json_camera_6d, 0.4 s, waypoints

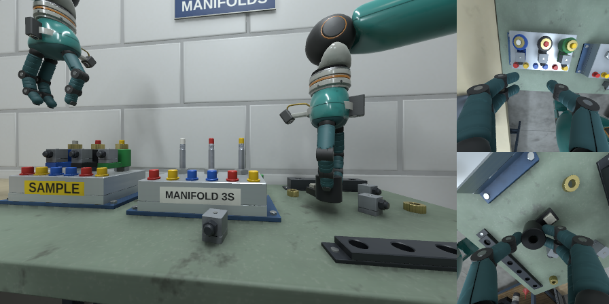R 171 45 261, 0 100 0, 61 0 79, 29, tips 0 -24 145, 12 22 146, -12 23 146. L -357 -113 318, 1 100 1, 99 -1 -10, 44, tips 0 32 146, 12 -30 147, -12 -30 147. Base. Head 6 0. Camera 105, 0 -100 0
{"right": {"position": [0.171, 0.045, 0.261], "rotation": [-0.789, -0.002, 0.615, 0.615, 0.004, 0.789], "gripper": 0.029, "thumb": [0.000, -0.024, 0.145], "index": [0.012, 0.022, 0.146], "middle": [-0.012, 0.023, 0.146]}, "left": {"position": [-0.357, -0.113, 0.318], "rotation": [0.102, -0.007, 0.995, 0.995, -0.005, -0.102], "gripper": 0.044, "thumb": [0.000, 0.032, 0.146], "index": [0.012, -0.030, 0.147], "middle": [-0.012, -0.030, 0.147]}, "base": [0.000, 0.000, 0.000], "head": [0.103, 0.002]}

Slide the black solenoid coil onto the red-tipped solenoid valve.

{"right": {"position": [0.169, 0.006, 0.261], "rotation": [-0.783, -0.007, 0.622, 0.622, -0.002, 0.783], "gripper": 0.015, "thumb": [0.000, -0.008, 0.139], "index": [0.012, 0.010, 0.142], "middle": [-0.012, 0.010, 0.142]}, "left": {"position": [-0.357, -0.113, 0.318], "rotation": [0.102, -0.002, 0.995, 0.995, -0.001, -0.102], "gripper": 0.045, "thumb": [0.000, 0.032, 0.146], "index": [0.012, -0.030, 0.147], "middle": [-0.012, -0.030, 0.147]}, "base": [0.000, 0.000, 0.000], "head": [0.103, 0.000]}
